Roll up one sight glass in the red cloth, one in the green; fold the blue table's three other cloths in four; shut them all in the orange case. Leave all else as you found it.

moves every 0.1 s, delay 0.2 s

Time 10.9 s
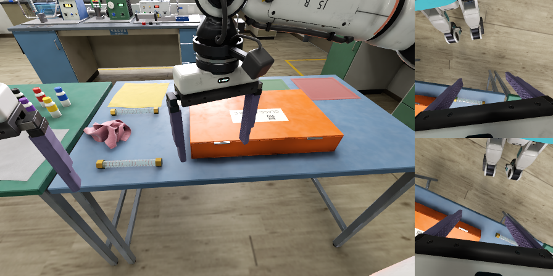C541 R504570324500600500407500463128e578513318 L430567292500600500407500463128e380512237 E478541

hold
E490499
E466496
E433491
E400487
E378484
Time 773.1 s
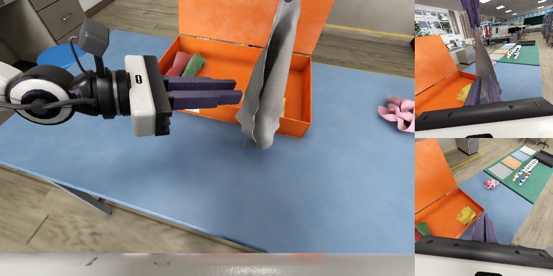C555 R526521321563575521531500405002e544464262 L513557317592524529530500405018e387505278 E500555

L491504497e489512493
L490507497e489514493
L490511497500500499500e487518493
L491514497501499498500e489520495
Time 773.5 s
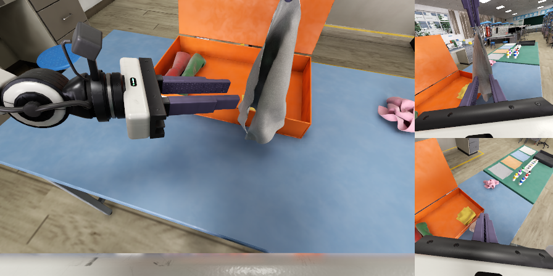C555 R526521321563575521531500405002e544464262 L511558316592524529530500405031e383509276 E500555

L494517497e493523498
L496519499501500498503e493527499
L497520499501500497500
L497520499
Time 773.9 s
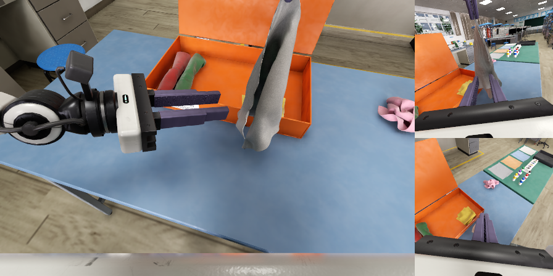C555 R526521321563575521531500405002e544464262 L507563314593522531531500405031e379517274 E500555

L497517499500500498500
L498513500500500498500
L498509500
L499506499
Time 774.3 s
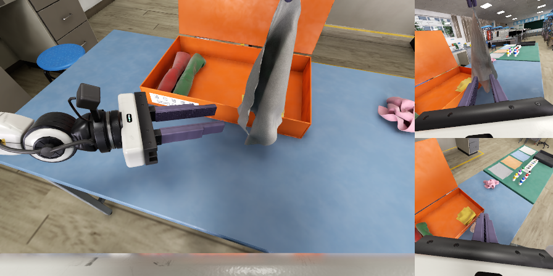C555 R526521321563575521531500405002e544464262 L506572314593518531531500405034e377528274 E500555

L500503500500500500500
hold
hold
hold
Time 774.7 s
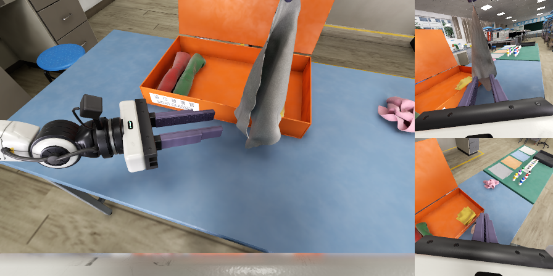C555 R526521321563575521531500405002e544464262 L505574314594518531531500405034e378529275 E500555

hold
hold
hold
hold
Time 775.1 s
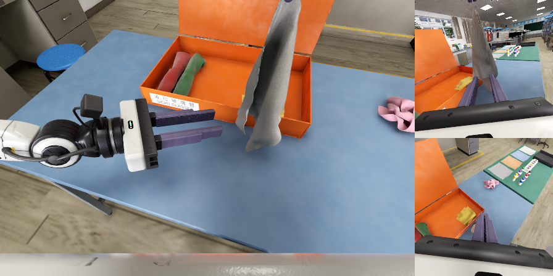C555 R526521321563575521531500405002e544464262 L505574314594518531531500405034e378529275 E500555

hold
hold
hold
hold
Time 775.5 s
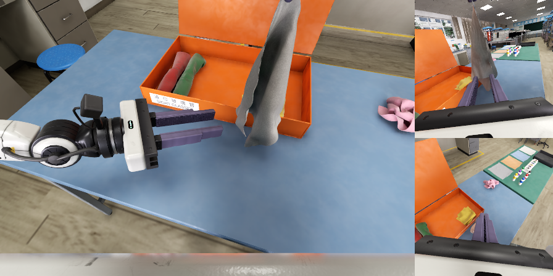C555 R526521321563575521531500405002e544464262 L505574314594518531531500405034e378529275 E500555

hold
hold
hold
hold
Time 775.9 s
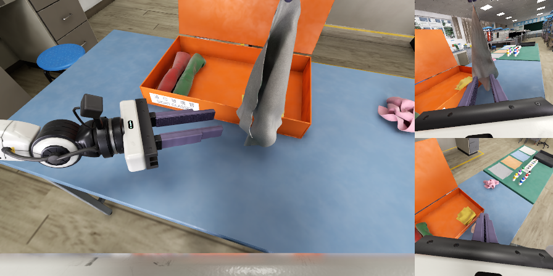C555 R526521321563575521531500405002e544464262 L505574314594518531531500405034e378529275 E500555

hold
hold
hold
hold
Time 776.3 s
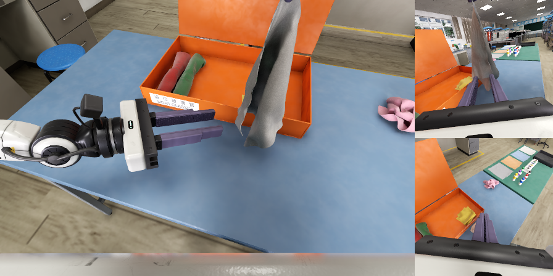C555 R526521321563575521531500405002e544464262 L505574314594518531531500405034e378529275 E500555

hold
hold
hold
hold
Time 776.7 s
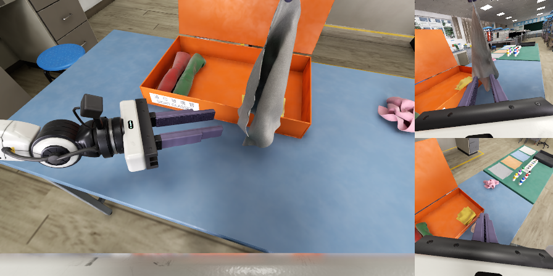C555 R526521321563575521531500405002e544464262 L505574314594518531531500405034e378529275 E500555

hold
hold
hold
hold
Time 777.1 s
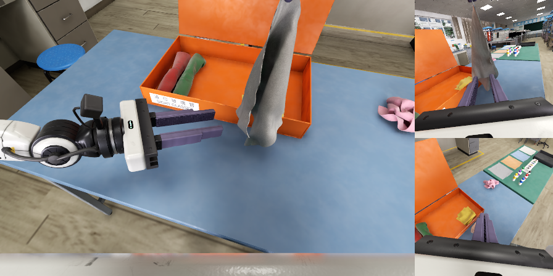C555 R526521321563575521531500405002e544464262 L505574314594518531531500405034e378529275 E500555

hold
hold
hold
hold
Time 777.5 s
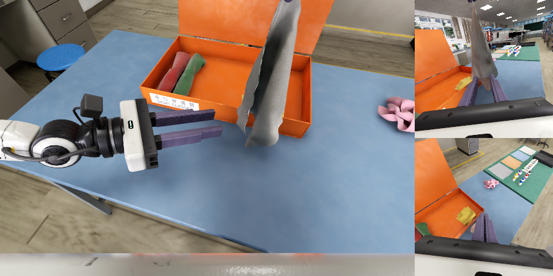C555 R526521321563575521531500405002e544464262 L505574314594518531531500405034e378529275 E500555

hold
hold
hold
hold
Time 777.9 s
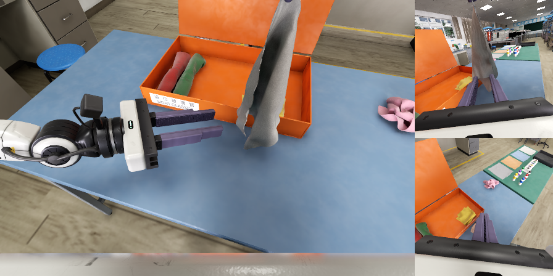C555 R526521321563575521531500405002e544464262 L505574314594518531531500405034e378529275 E500555

hold
hold
hold
hold
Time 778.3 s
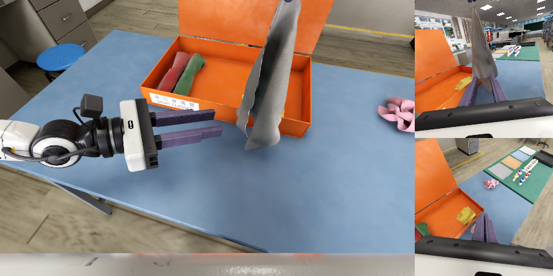C555 R526521321563575521531500405002e544464262 L505574314594518531531500405034e378529275 E500555

hold
hold
R500500500500501500500 L500500500501499499500
R500500501 L500500499501498499500
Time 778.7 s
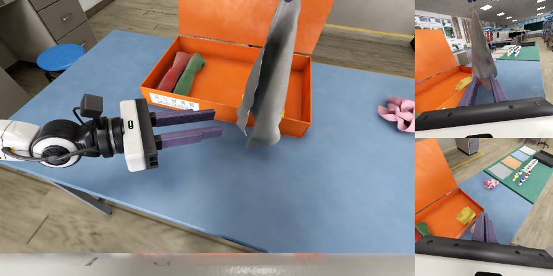C555 R526521321563575521531500405002e544464262 L505574314594518531531500405034e378529275 E500555

R500500502500502501500 L501501499501496498500e498509499
R500500503500504501500 L502501499501494498500
R500501503500505501500 L502503499502492497500e504510505
R501502504500505501500 L502503499503491497500e506514506
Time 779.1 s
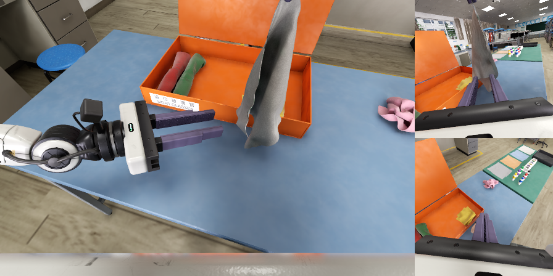C555 R526521321563576519530500404002e544465263 L506574314593516534534500406034e378531274 E500555

R501501504500506501500 L501503498503491497500
R500501504500506501500 L501503498502490497500e507516507
R500501504500506501500 L502503498502490496500
R501501504500506501500 L502503498503491496500
